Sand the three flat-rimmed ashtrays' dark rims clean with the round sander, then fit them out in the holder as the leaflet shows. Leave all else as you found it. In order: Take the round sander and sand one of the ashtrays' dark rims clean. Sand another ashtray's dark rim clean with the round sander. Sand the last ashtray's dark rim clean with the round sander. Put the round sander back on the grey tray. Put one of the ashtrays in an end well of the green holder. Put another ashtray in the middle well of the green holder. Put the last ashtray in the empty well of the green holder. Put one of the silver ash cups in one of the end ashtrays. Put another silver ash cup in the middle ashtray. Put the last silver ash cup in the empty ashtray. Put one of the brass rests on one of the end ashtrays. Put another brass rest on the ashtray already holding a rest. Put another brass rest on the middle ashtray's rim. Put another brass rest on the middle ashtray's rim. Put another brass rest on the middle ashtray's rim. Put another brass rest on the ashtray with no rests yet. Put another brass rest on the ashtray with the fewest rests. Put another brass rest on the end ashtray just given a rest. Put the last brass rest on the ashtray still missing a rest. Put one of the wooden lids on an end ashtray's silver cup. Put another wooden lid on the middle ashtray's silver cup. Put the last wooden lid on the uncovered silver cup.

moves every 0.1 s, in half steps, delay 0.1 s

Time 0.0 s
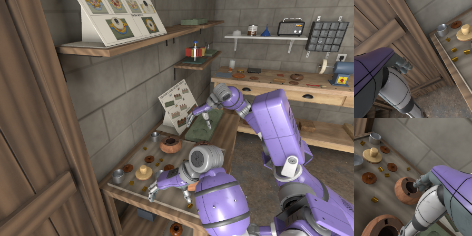C529 R527635467500600500404500528096t515488623i521606624m504606625r487607622e599629500 L491633356500600500596500472096t515512623i521394624m504394625r487393622e537629292

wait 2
Ri501500500r500489501
Ri502500500m501500500r500458494
Rm502500500r502436467
Rm502500500r503448447
Ri501500500r502476456
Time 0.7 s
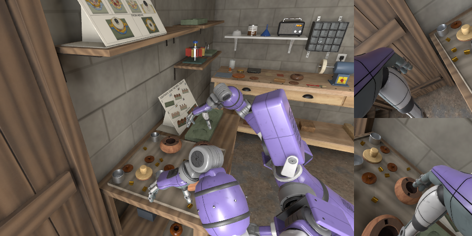C529 R527635467500600500404500528096t515488623i522605624m504606625r487579621e599629500 L491633356500600500596500472096t515512623i521394624m504394625r487393622e537629292

Rr501496478
Rr500499493
Rr500500495
R500496500 L500496500
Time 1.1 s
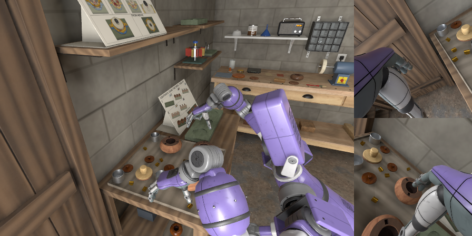C529 R527635467500600500404500528096t515488623i524605624m506606625r490540571e599629500 L491633356500600500596500472096t515512623i521394624m504394625r487393622e537629292

R501484499e490496498 L501484499e490502509
R503468500e486488496 L503468500e486496515
R503456500e489476494 L503456500e486484518
R501450499500500500500e488470492 L501450499e489476521
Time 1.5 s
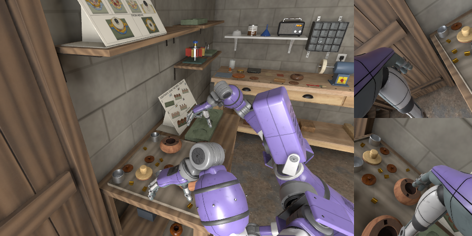C529 R527633467500600500404500528096t515488623i524605624m506606625r490540566e597628500 L491630355500600500596500472096t515512623i521394624m504394625r487393622e536628294

R500450500e491466492 L500450500e492472518
R500454500e495464494 L499454501e495470515
R500458500e497462494 L499458501499500501500e497470511
R500454500e497460494 L500454500e497468511
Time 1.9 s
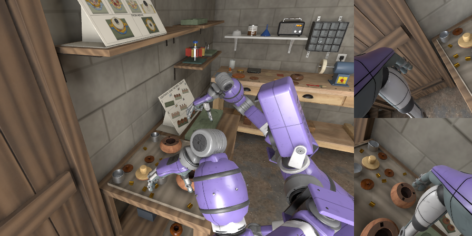C529 R528621467500600500404500527096t515488623i524605624m506606625r490540566e595621498 L492619355500600500596500472096t515512623i521394624m504394625r487393622e534622297

R500454500e497460494 L500454500e498466513
R497456500e497462494 L500456500e499468511
R497462500e499466496 L499462501e498472510
R500462500e499466496 L499462501500500500500e497472511
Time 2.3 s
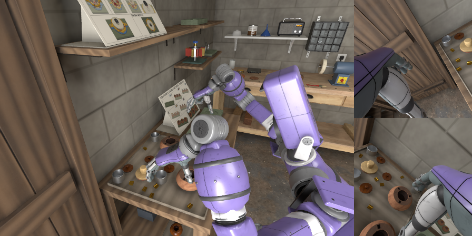C529 R528612467500600500404500527096t515488623i524605624m506606625r490540566e595612497 L492609355499600500596501472096t515512623i521394624m504394625r487393622e533615300

R500458500e499464496 L499460501e497470511
R500462500e499464496 L500462500e498472513
R497466500e500468497 L500466500e497474511
R499480501e501478499 L497480500e500480503
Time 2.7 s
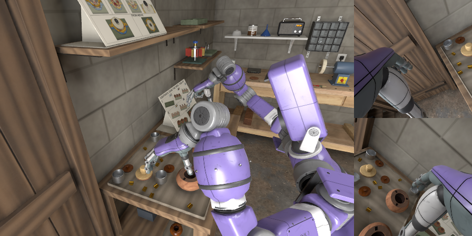C529 R528603467500600500404500527096t515488623i524605624m506606625r490540566e594605496 L491601356499600500596501472096t515512623i521394624m504394625r487393622e533609303

R499492501
L500502500500500497500
hold
L500498500500500500500
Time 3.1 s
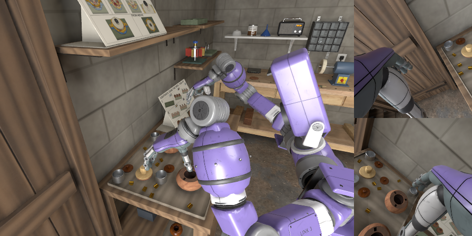C529 R527601467500600500404500528096t515488623i524605624m506606625r490540566e595602496 L491599356500600500596500472096t515512623i521394624m504394625r487393622e533607303

hold
hold
R497500497497500500500
R492504491493500501500
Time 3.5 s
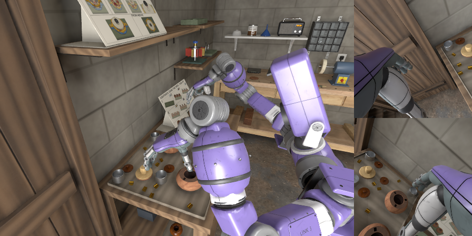C529 R527601467500600500404500528096t515488623i524605624m506606625r490540566e595602496 L491599356500600500596500472096t515512623i521394624m504394625r487393622e533606303

R485508484487502501500
R479510476480502502500e493506498
R472514469471502504500e499508501
R467518460464504505500e500512503
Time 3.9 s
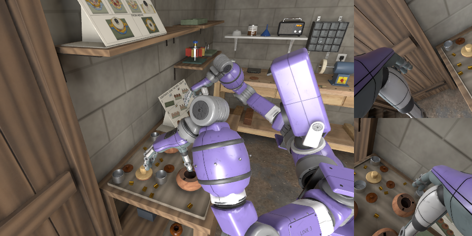C529 R524602462499599488404502528096t515488623i524605624m506606625r490540566e593603496 L491598356500600500596500472096t515512623i521394624m504394625r487393622e533606303

R463518453454506503500e496518501
R461514444446510503500e492520500
R457512439438512499500e492526500
R454506436431514497500e490526501
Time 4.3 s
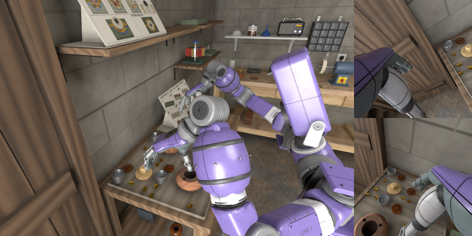C529 R517606452496592460405509531096t515488623i524605624m506606625r490540566e592606496 L491599356500600500596500472096t515512623i521394624m504394625r487393622e533606303

R450504438421520493500e492526500 L500500500
R447494440413524489500e494528500
R445484447405526483500e494528500
R442474456398530476500e492530497
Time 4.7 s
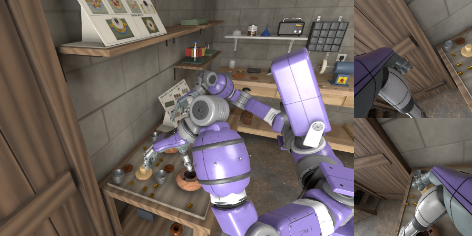C529 R504604436490550414412536531096t515488623i524605624m506606625r490540566e590612495 L491598356500600500596500472096t515512623i521394624m504394625r487393622e533606303

R438466467390532470500e486534494
R435456478383532462500e488532492
R433452488377528455500e482524489
R434446495374524449500e480516486
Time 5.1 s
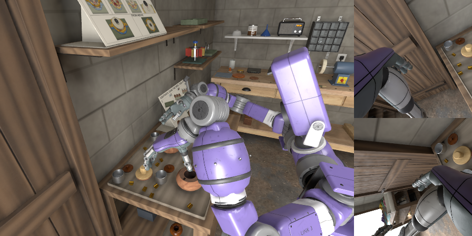C529 R492595429475487404428569509096t515488623i524605624m506606625r490540566e587618494 L491599356500600500596500472096t515512623i521394624m504394625r487393622e533606303

R434450498369520440500e471514480
R438458496371512436500e469504477
R438468491371506433500e465494472
R440482484370502429500e466488471
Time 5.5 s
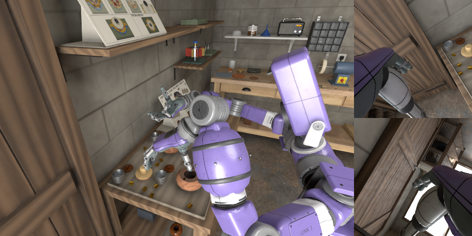C529 R475581430440431460462568438096t515488623i524605624m506606625r490540566e581620490 L491598356500600500596500472096t515512623i521394624m504394625r487393622e533606303

R446498478374498428500
R449512470372496426500
R452526468377498425500
R457540464380502425500e467468460
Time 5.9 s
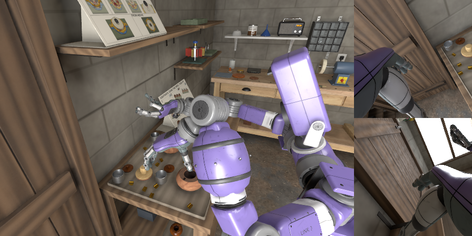C529 R464582428411455510483512402096t515488623i524605624m506606625r490540566e574617483 L491598356500600500596500472096t515512623i521394624m504394625r487393622e533606303

R464548465384508424500e468464459
R473550470392512427500e473460460
R481548479403518434500e479460465
R489538488414522440500e482462465 Le501498499
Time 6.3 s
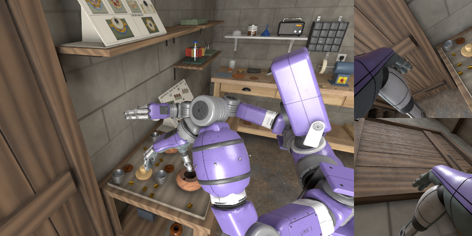C529 R456594422406524525466446423096t515488623i524605624m506606625r490540566e567610474 L491599355500600500596500472096t515512623i521394624m504394625r487393622e533606303

R495538494427526445500e485468468 Le501502499
R500534497435528448500e489466470
R504540502443530449500e489472470
R511542506452532449500e489478470
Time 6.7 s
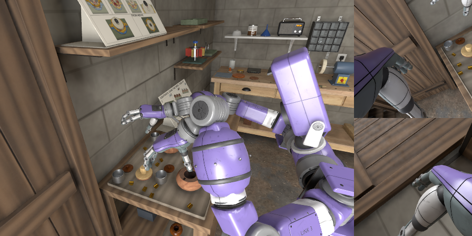C529 R455605420433574511427438473096t515488623i524605624m506606625r490540566e564603467 L491599356500600500596500472096t515512623i521394624m504394625r487393622e533606303

R519554510461532447500
R525562510473530449500
R528562510484524452500
R531560507492518458500
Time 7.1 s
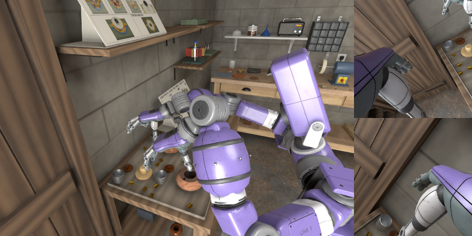C529 R461618422466594501406466505096t515488623i524605624m506606625r490540566e561601461 L491598356500600500596500472096t515512623i521394624m504394625r487393622e533606303

R531554507496514463500
R527544506499512469500
R525536504499508474500
R521528503500506482500e495510494
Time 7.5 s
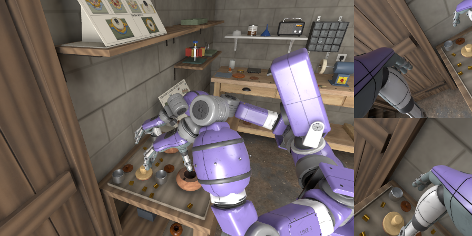C529 R468629423492600500402492516096t515488623i524605624m506606625r490540566e559602458 L491598356500600500596500472096t515512623i521394624m504394625r487393622e533606303

R514518504501504486500e497512494
R508510500
hold
hold
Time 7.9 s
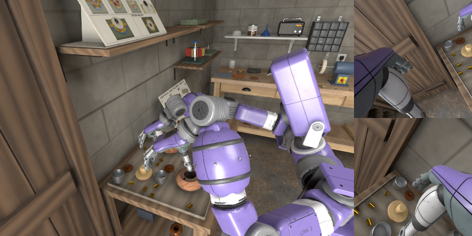C529 R471632423500600500402500518096t515488623i524605624m506606625r490540566e558604456 L491599356500600500596500472096t515512623i521394624m504394625r487393622e533606303

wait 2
B504498501
B514491504
B527483507
B538476509
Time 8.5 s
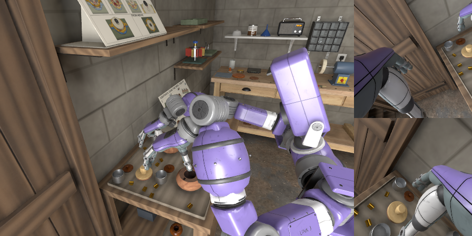C529 R470632423499600500402499518096t515488623i524605624m506606625r490540566e556603458 L490598356500600500596500473096t515512623i521394624m504394625r487393622e531606304

B542474510
B538477510
B526484507
B512492503
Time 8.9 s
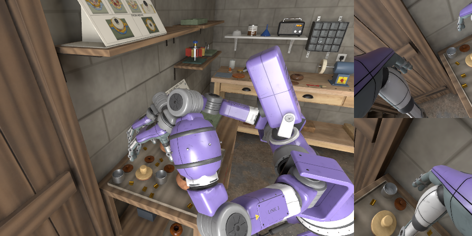C529 R454633435500600500401500515096t515488623i524605624m506606625r490540566e541604470 L476599368500600500597500475096t515512623i521394624m504394625r487393622e521606315

hold
hold
hold
hold
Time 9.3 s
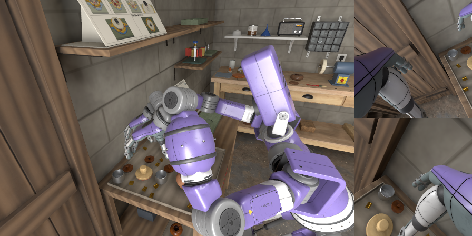C529 R453632435500600500401500514096t515488623i524605624m506606625r490540566e538603472 L475598368500600500597500476096t515512623i521394624m504394625r487393622e519606318

hold
hold
hold
hold
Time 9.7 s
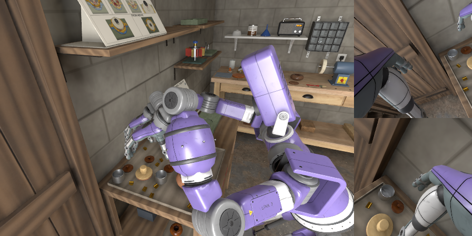C529 R453632435500600500401500514096t515488623i524605624m506606625r490540566e538603472 L475598369500600500597500476096t515512623i521394624m504394625r487393622e519606318

hold
R500490500 L503500489e509496484
R500482500 L510500472e520492466
L521498454e536490444
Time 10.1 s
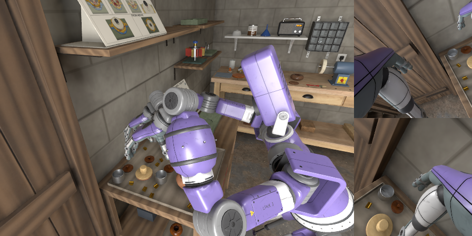C529 R452631436500600500401500514096t515488623i524605624m506606625r490540566e538603472 L475599367500600500597500476096t515512623i521394624m504394625r487393622e519606317

R501496499 L530500444e545488436
R500498500 L541498434e555486429
L551500431e564490427
L561500430e571494429
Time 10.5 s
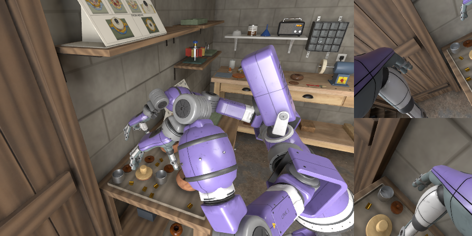C529 R453630435500600500401500514096t515488623i524605624m506606625r490540566e538602471 L482598355500600500597500476096t515512623i521394624m504394625r487393622e528603304

R500506500t500503501i500494501m500497500 L569500427e572504433
R500540500t500508501i500489501m500492500 L576500426e569516442
R499580501t500512501i500486501m500488500 L581498428e571516447
R500606503t500511500i500488500m500488500 L571500439e559516461
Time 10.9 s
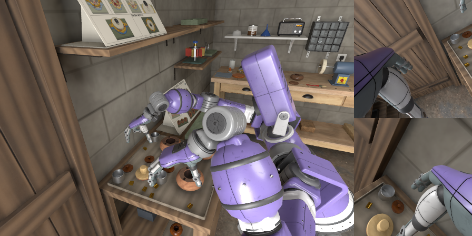C529 R453636435500600500401500514091t515493624i524597626m506601625r490540566e538604472 L498599340499600500597501476096t515512623i521394624m504394625r487393622e543604289

R500608503t500511500i500489500m500488500 L556498455
R500608500t500512500i500489500m500488500 L531500475
R499596501t500513500i500496500m500488500
R499578501t500505500i500496500m500495500
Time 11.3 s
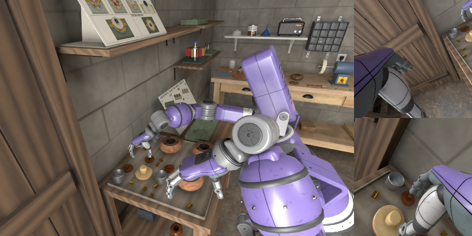C529 R453658436500600500401500514062t515508624i524582626m506586625r490540566e538616476 L508599332499600500597501476096t515512623i521394624m504394625r487393622e553607283

R500560500t500504500i500497500m500495500e503526503
R501530499i500498500m500498500e501510501
Rt500514499i500494500m500493499r500501498
Rt500501500i500499500m500499500r500501500 L500500500
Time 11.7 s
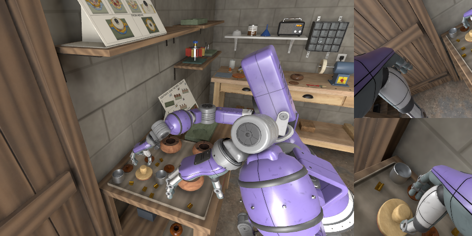C529 R453668436500600500401500514052t515513624i524580626m506580625r490540566e539622477 L508598332500600500597500476096t515512623i521394624m504394625r487393622e553607283

Rt500510499i500494499m500495499r500500499
R499502501t500495500i500502499m500502500r500500501
R499518501i500502500
R500536500r500500501
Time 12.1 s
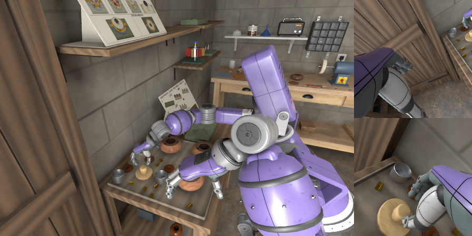C529 R452668436499600500401499514043t515519624i524576625m506577625r490540566e539622477 L508598332500600500597500476096t515512623i521394624m504394625r487393622e553607283

R501538499 L500500500
R500530500t500502500i500497500m500498500
R500520500500500500500t500507500r500500499
R500516500t500502500i500498500m500499500r500499500
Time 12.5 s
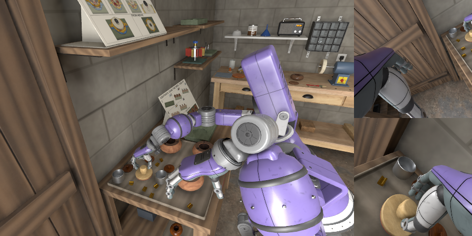C529 R452675436500600500401500514047t515516624i524577625m506578625r490540566e539626476 L508598332500600500597500476096t515512623i521394624m504394625r487393622e553607283

Rt500506500i500497500m500498500r500500499
Rt500498500i500499500m500499500r500500501
Rt500501500i500498500m500498500
Rt500503500i500495500m500496500
hold
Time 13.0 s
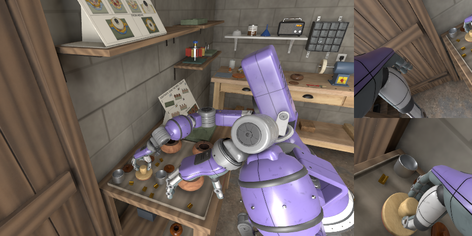C529 R452677436500600500401500514041t515520624i524575625m506575625r490540566e539627476 L508598332500600500597500476096t515512623i521394624m504394625r487393622e553607283

Rt500504500i500495500m500496500
Rt500498500i500495500m500496500r500500499
Ri500495500m500496500
Ri500500499m500496501
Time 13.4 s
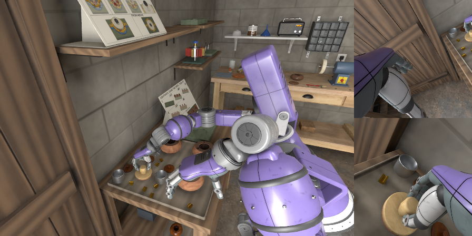C529 R452677436500600500401500515033t515523624i524570625m506571625r490540567e539627476 L508598332500600500597500476096t515512623i521394624m504394625r487393622e553607283

Ri500502500m500496501
Rm500496500
Rm500494499
Rt500505500i500498500m500497499
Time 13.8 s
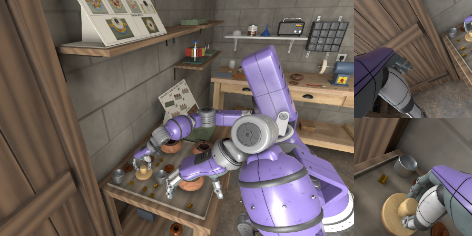C529 R452677436500600500401500515033t515520624i524569625m506566626r490540566e539627476 L508598332500600500597500476096t515512623i521394624m504394625r487393622e553607283

Rt501514498i499494499m500495498r500500498
Rt501517497i499493498m500495498r500500497
Rt500514497m500493497
Rt500517496i499492498m500489496r500500497
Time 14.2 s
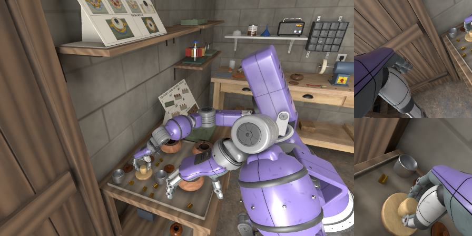C529 R452677436500600500401500515029t516522624i523567625m506565626r490540564e539627476 L508598332500600500597500476096t515512623i521394624m504394625r487393622e553607283

Rt500518496r500500497
hold
R500496500r500501497
R501480501
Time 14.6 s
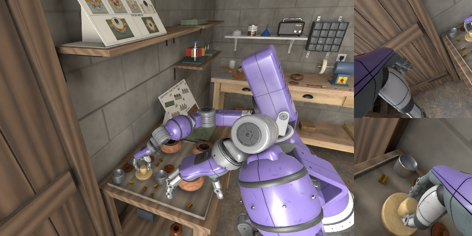C529 R452677436500600500401500515028t515523624i523566625m506565625r490540561e539627476 L508598332500600500597500476096t515512623i521394624m504394625r487393622e553607283

R504460499
R517440495r500501497e501464513
R530434492t501520495i499492498m499489496
R542444492t501522494i499491498m499488495
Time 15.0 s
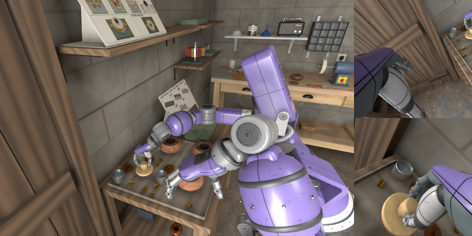C529 R455668435500600500401500514028t515523624i523566625m506565625r490542557e539623478 L507599332500600500597500476096t515512623i521394624m504394625r487393622e553607283

R547466490t502525493i499490497m499486494r500501499
R566478484t502526492i499489497m500486494
R586482479e521486535
R596480479e523484538
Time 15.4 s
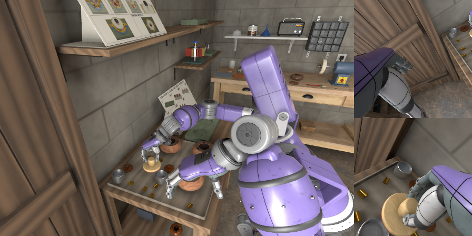C529 R467661432499600500401499515028t515523624i524566625m506565625r490543556e542619484 L507599332500600500597500476096t515512623i521394624m504394625r487393622e553607283

R598480477e521486532
R598490477e517494525
R596492476e513492518
R590500478
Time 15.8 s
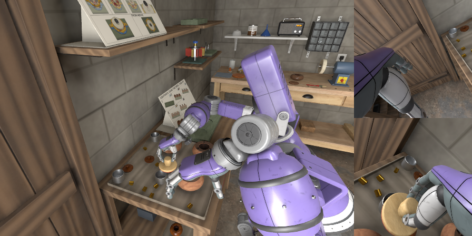C529 R485657428499600500401499515027t515523624i524566625m506565625r490543556e547616491 L508598332500600500597500476096t515512623i521394624m504394625r487393622e553607283

R579502480
R549506489
R522510494
R507514496
